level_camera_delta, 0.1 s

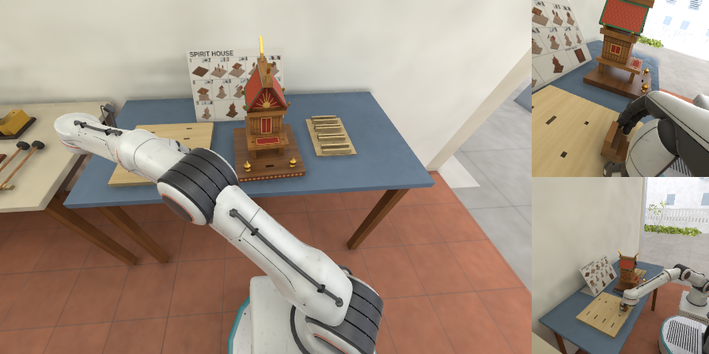R -332 577 537, -3 94 35, 100 0 8, 66, tips 21 23 176, 33 110 178, 9 110 178, -14 57 94, -30 56 84. Base. Head -4 51. Camera 615, 0 78 63, 100 0 0

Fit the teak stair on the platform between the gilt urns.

R500503501500500500500t500500500r500500500l500500500
